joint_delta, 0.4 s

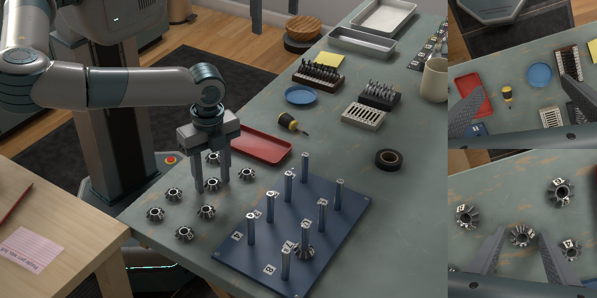R joints 92 38 -102 99 -90 79 -103, 619 -203 16, 0 0 -100, 26 96 0, 55. L joints 112 38 -91 116 111 -94 79, 499 155 244, 0 0 -100, 0 100 0, 128. Torso joints 667. Camera 1285 -795 843, -56 53 -64, 71 70 -4

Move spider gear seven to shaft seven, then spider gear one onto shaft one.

R500501500501499501500474
